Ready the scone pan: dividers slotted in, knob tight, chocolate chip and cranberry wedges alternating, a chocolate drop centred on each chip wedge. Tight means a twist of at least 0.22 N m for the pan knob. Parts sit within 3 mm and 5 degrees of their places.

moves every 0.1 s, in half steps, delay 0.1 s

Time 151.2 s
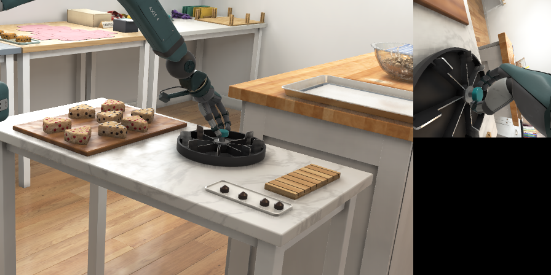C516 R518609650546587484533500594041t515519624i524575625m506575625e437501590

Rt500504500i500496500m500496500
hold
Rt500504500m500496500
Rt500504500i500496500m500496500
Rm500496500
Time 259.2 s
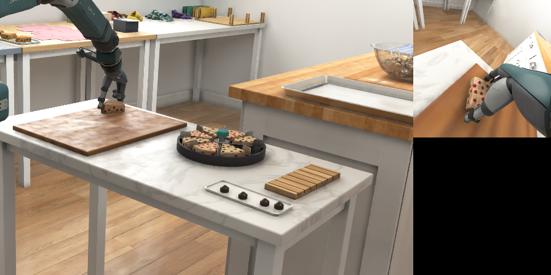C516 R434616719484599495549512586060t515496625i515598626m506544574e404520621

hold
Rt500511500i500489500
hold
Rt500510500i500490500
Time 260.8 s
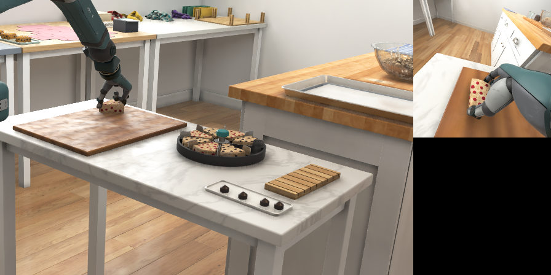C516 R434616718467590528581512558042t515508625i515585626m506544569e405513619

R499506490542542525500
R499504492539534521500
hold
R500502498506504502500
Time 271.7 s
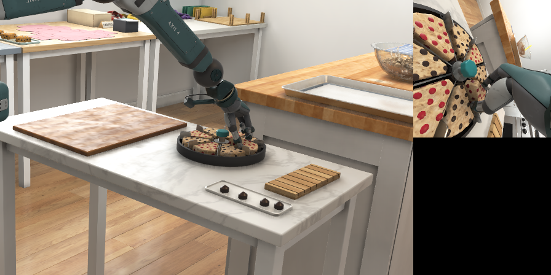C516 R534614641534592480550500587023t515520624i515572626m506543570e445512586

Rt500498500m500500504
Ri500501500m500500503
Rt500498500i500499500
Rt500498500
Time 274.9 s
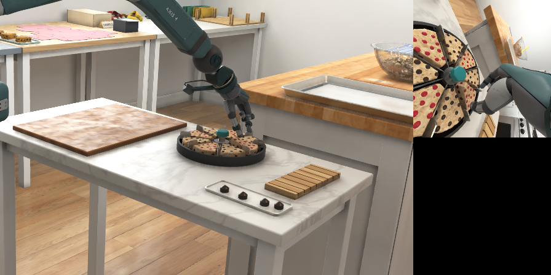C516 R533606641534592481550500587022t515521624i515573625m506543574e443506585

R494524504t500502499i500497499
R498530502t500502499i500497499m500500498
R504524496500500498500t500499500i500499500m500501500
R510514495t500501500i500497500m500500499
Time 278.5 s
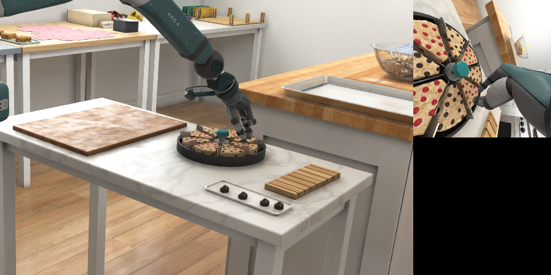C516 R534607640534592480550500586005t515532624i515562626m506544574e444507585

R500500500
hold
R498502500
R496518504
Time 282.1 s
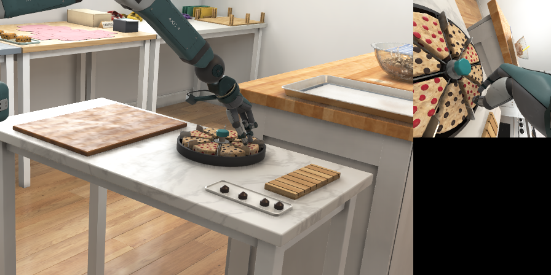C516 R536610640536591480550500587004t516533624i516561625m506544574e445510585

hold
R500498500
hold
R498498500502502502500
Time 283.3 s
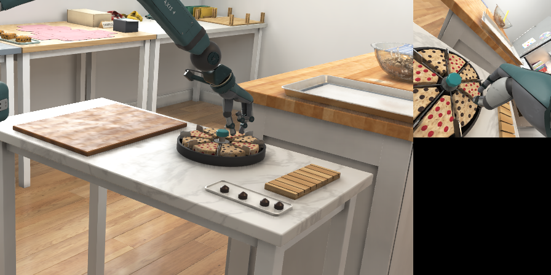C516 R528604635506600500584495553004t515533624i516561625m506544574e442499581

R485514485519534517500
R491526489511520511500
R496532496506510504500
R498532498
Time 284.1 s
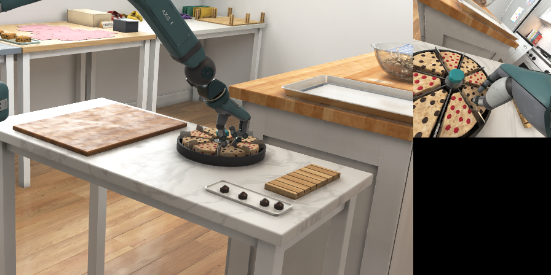C516 R524614633495599516596500529004t515533624i516561625m506544574e444502581

R505502486
R505502486498498500500
R505500490
R502494494
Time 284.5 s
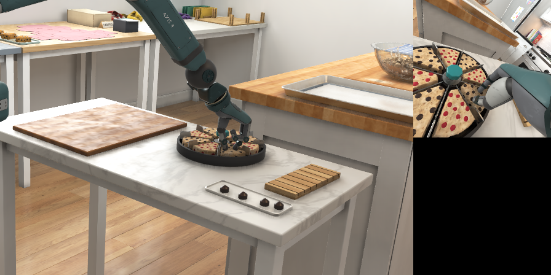C516 R525614631495599515596500530004t516533624i516561625m506544574e444502580

R500488496500500500500
R500480498
R500466504
R497458508
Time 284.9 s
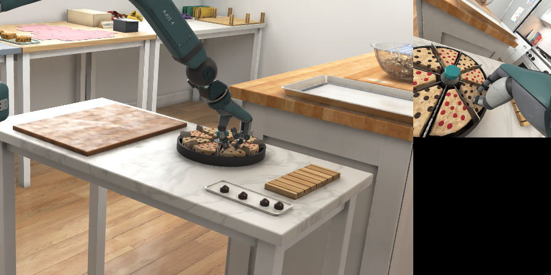C516 R525612630495599514595500530004t515533624i516561625m506544574e444500579

R497468508
hold
hold
hold
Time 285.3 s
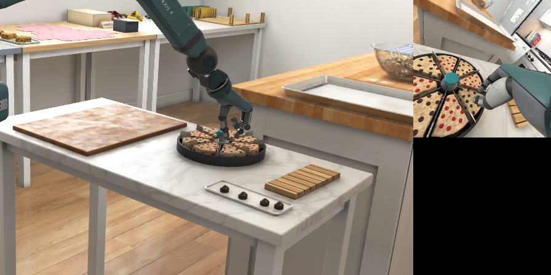C516 R525606631495599514595500530004t515533624i516561625m506544574e442497579

hold
R504516496508512503500
R511534493516522503500
R509542493514518503500
R504538498
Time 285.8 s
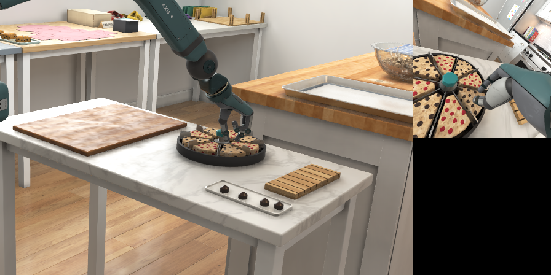C516 R526609630495598520597500523004t515533624i516561625m506544574e443499579

R498522504
R496510506
R493502508
R495502510502500500500
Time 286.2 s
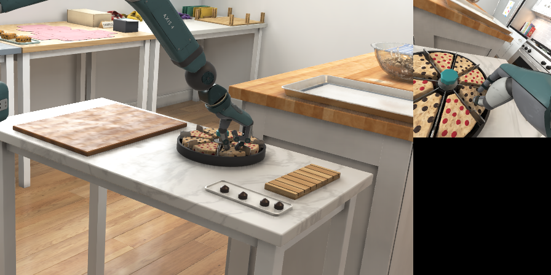C516 R526614631495597523598500520004t515533624i516560625m506544574e445502579

R495498508
R498494504
R500488502t501498501
R500482500
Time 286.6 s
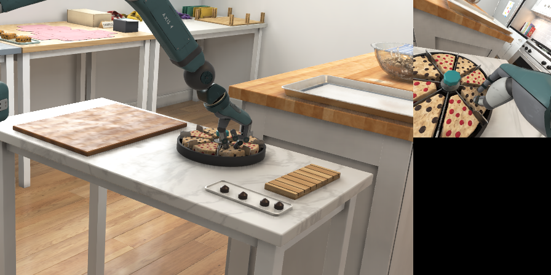C516 R525613632495597523598500520003t514534624i516560625m506544574e444502580

R500466498
R502458494
R502468494t500501499
hold
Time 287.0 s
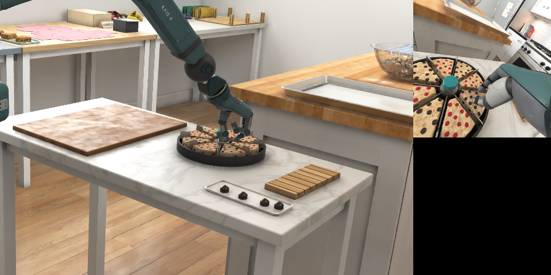C516 R525607632496597523598500519005t515532625i516561625m506544574e443498579

hold
hold
R501488462500506500500t500493500i500506500
R502478422500512500500
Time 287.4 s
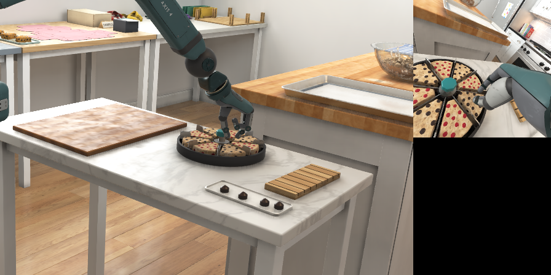C516 R525606631496597523598500519004t515533624i516561625m506544574e442496577

R502476392502518500500
R503484380502520500500i499503500
R504490374500522502500
R506492372500524502500
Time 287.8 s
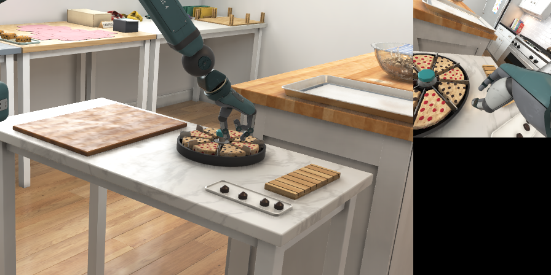C516 R526602612499597525600499508014t515526624i516567625m506544574e441489569

R504490370502524500500
R504490370502524500500
R504494372500524500500
R505498378500522500500
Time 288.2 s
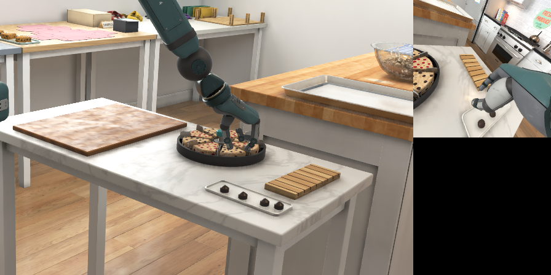C516 R527600586502597526600500491014t515526624i515567625m506544574e440483558

R504512396500520500500
R502526420500516500500
R502546448500510500500
R500558472
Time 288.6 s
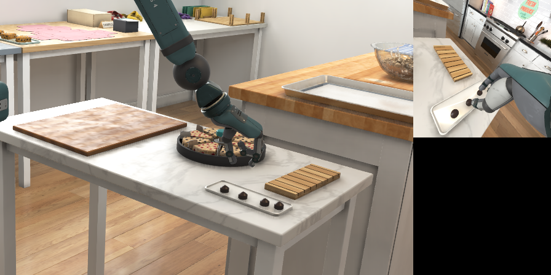C516 R527602566506596526597500477014t515526624i515567625m506544574e441483549

R501542488500502500500
hold
hold
hold
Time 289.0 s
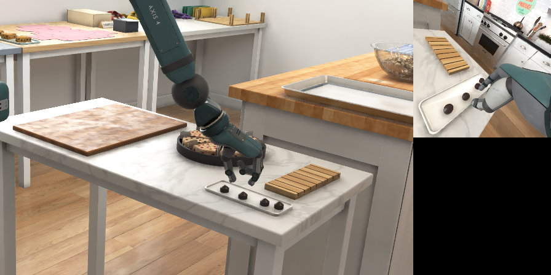C516 R528610562507596526597500475014t515526624i515567625m506544574e445488548

R505514516496492502500
R510528531492484501500
R510538531492484501500
R506536523494488502500
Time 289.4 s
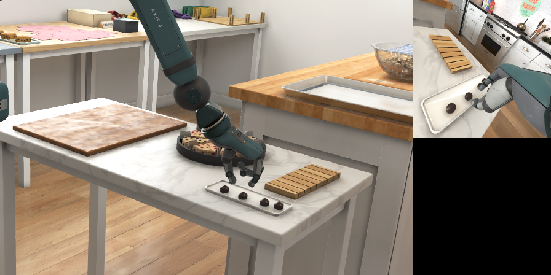C516 R528612565505597523598500480014t515526624i515567625m506544574e447490550

R503532512
R502528504
R500518500
hold
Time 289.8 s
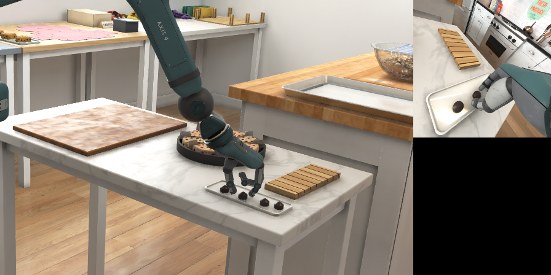C516 R529620568503598521599500485014t515526624i515567625m506544574e450496551

hold
hold
Rt500506500i500495500
Rt500502500i500497500
Rt500504499i500496499m500500498
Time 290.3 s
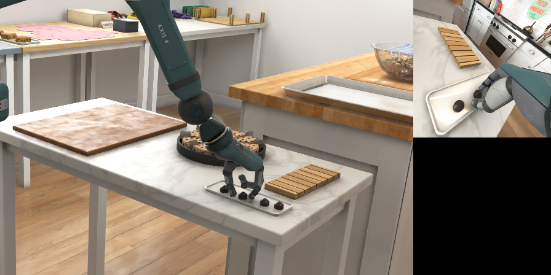C516 R529620568503598521599500485013t515527624i515567625m506544574e450496551

Rt500504500i501495500m500500501
Rt500503500m500500501
Rt500499500i500501500m500500501
Rt500501499i500499499m500500498
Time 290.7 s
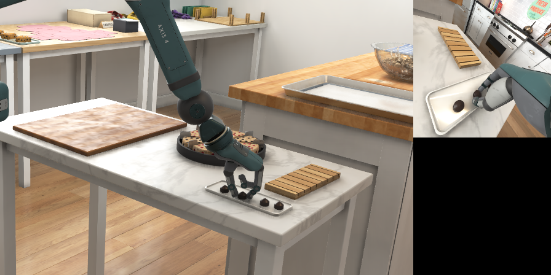C516 R529620568503598521599500485008t515530624i516563626m506543574e450496551

R500494500m500500497
R500480502t500505499i500495499m500500497
R500454504m500500497
R501430508500498500500m500500497
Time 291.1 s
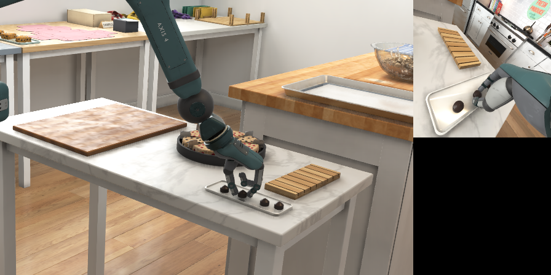C516 R529619568503598521599500485008t515530624i515563625m507544572e450495551

R502428526500494500500t501504500m500500497
R504442548500492500500
R508462579500486500500
R510478601500482500500
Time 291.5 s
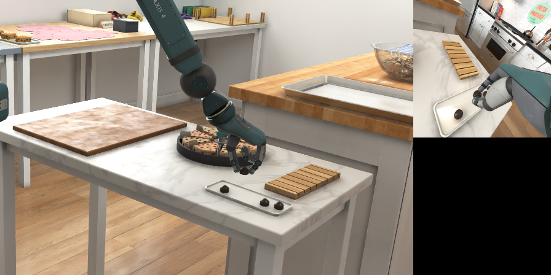C516 R530606573502598521599500488007t515530624i515562625m507544569e444487553

R511488619500480500500
R510492625502480500500
R512492627502482500500
R512492627502482500500
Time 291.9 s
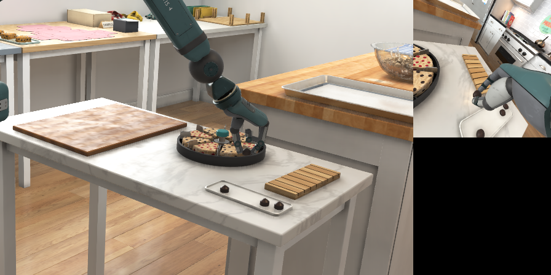C516 R532602595499598521600500502007t515530625i515562625m507544568e444489562

R510492627500482500500
R510492627500482500500
R510492627500482498500
R510494627502484498500
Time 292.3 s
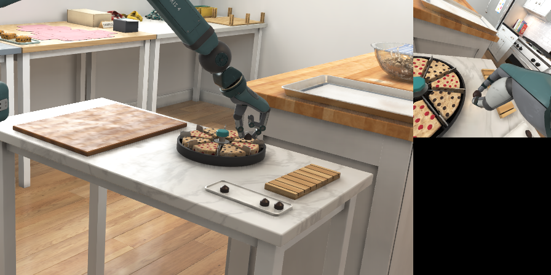C516 R534601621496598521599501515007t516530625i515562625m507544568e444496573

R509496621502486498500
R509502613502486500500
R507514593500488500500
R505524567500492500500
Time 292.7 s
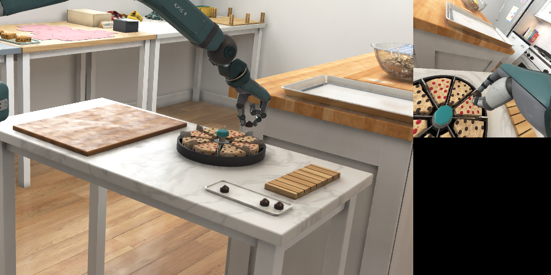C516 R537600645494598521597500525007t516531625i515562625m507544568e445509584

R503518536502496498500
hold
hold
hold
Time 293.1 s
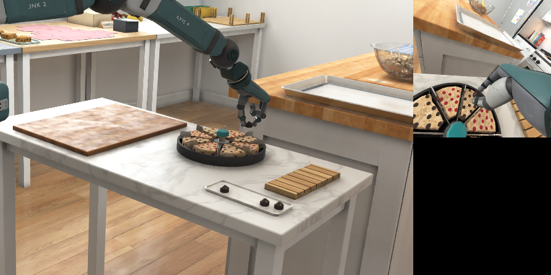C516 R538603654494598520596500529007t516531625i515562625m507544568e446518587

R500522502
R502542502
R502548502
R502538502
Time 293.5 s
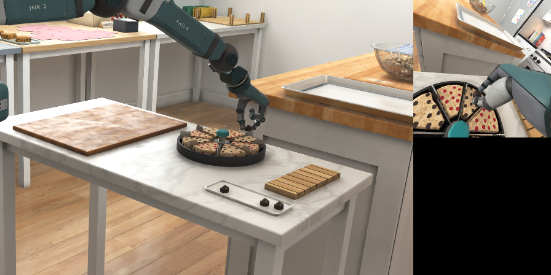C516 R538607655494598521596500529007t516531625i515562625m507544568e447521588

R500520500
hold
hold
R500500500
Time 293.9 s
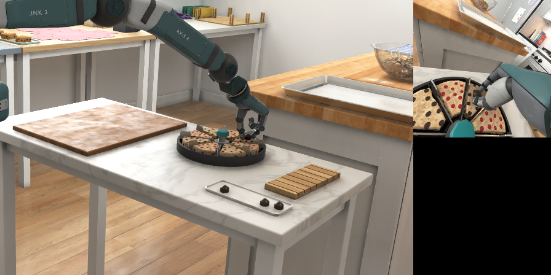C516 R538612655494598521596500529007t516531625i515562625m507544568e447525588

Rt500504499
Rt500502499i501498499m500500501
Rt500498500i500502500m500500502
Rt500496500i500505500m500501504
hold
Rt500497500m500500502
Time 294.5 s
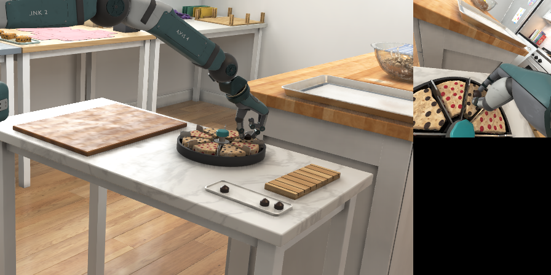C516 R538612655494598521596500529010t515529624i516564625m507544570e447525588

R500498500m499500502
R500486500
R500472496m500500501
R506458480498500500500m500499501
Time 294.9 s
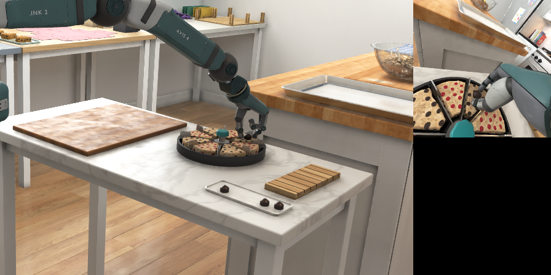C516 R538611655494598521596500529014t515526624i515567625m506544573e447525588

R511454467496500500500
R508468473
R503488486
hold
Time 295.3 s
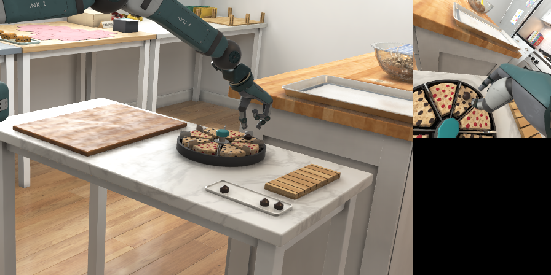C516 R539603650494598519596500529014t515526624i515567625m506543574e447517586

hold
R495510514
R492522527502500500500
R492530529504500500500
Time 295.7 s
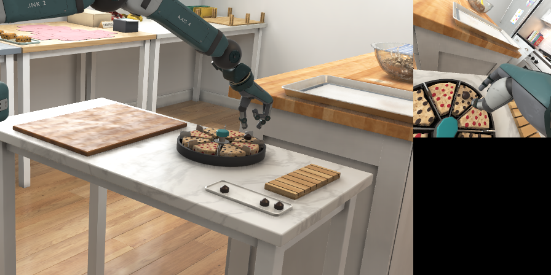C516 R539604650494598519596500529014t515526624i515567625m506543574e447518586

R494532522
R495528512
R498528504
R500518500500500500500
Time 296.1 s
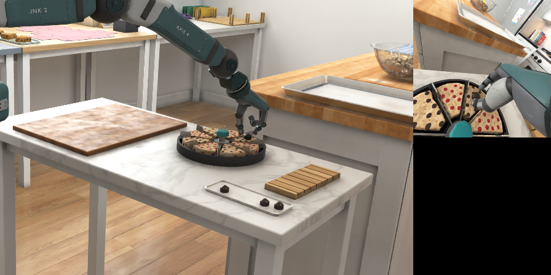C516 R538610655494598521596500529014t515526624i515567625m506543574e447524588

R500508500
hold
hold
Rt500511500i501490500
Rt500504499i500498499m500500499
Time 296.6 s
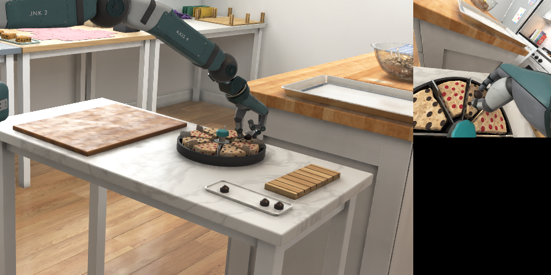C516 R538613655494598521596500529014t515526624i516567625m506543574e447526588

R500496500t500505499i500497499m500500497
R500492500t500505499i500496499
R500492498m500500497
R500494496m500500497
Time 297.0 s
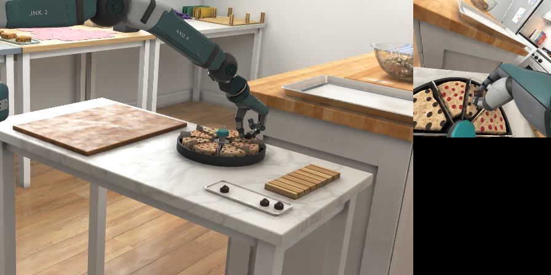C516 R538612655494598521596500529008t515531624i516564625m506544572e447525588

R500498496
Rm500500498
R500500498
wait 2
R500504500
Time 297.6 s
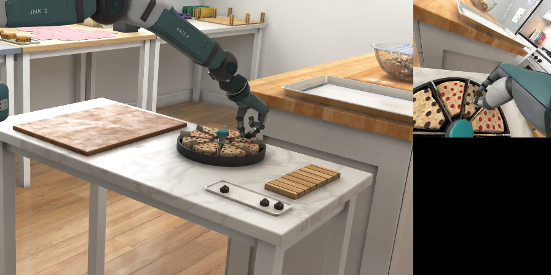C516 R538611654494598521596500529007t515531625i515563625m506544569e447524588

R500510498
hold
hold
hold
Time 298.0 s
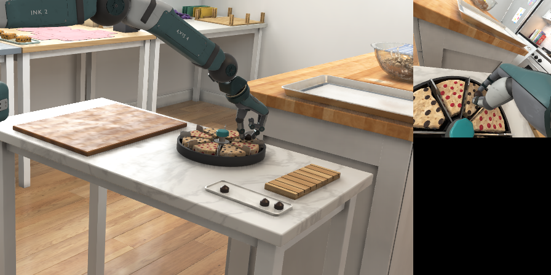C516 R538612654494598521596500529007t515531625i515563625m506544569e447525588

hold
Rt500500499i500500499m500500502
Rt500496500i500503500m500499504
Rt500495500i500504500
Ri500504500m500500503
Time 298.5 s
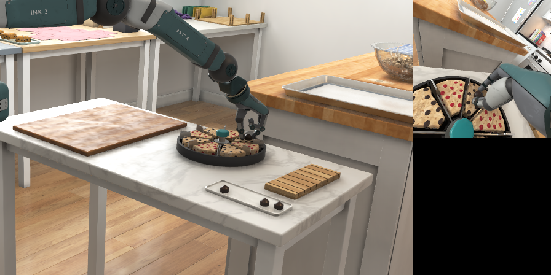C516 R538612654494598521596500529009t515529624i516564625m506543571e447525588

hold
Rm500501502
hold
R500492500
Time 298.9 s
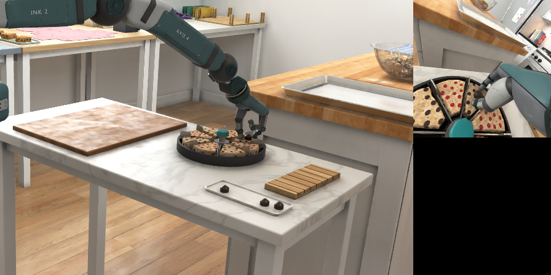C516 R538612654494598521596500529014t515526625i516568625m506543574e447525588

R500480500
R503464490500500500500
R508454471496500500500
R509458467
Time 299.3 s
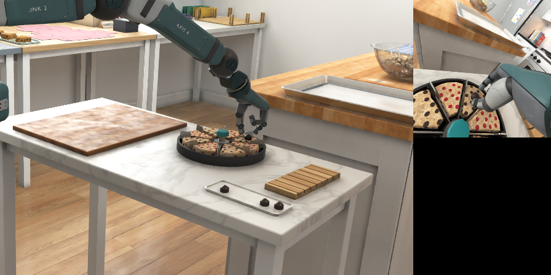C516 R538607653494598520596500529014t515526625i516568625m506544574e447522588

R506478478
hold
hold
R500500500500500500500
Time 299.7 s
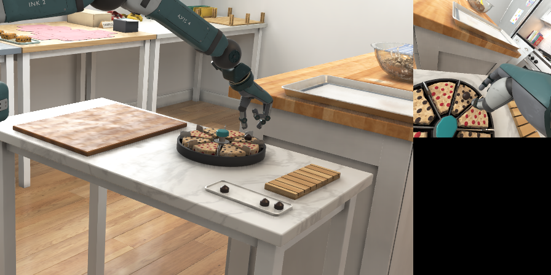C516 R539603649494598519596500529014t515526625i516568625m506544574e447516585

R494498475500502500500
R481496432498506500500
R472492396498510500500
R469490381498510500500
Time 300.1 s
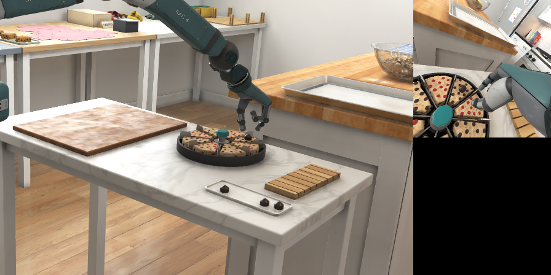C516 R537603640495598519597500526014t515526625i516568625m506544574e446511583

R469492383498512500500
R471492383498512500500
R471492381496512500500
R471492379496514502500
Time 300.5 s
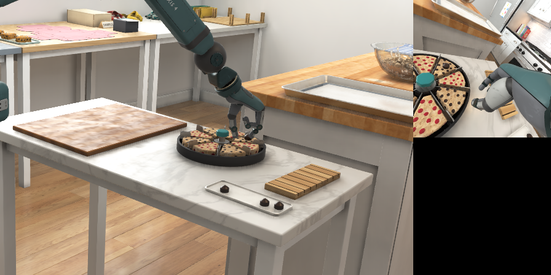C516 R531601617498598518598499518014t515526625i516568625m506544574e443494573

R471492381498514502500
R471492381498516502500
R471494383496516500500
R473496386496516500500
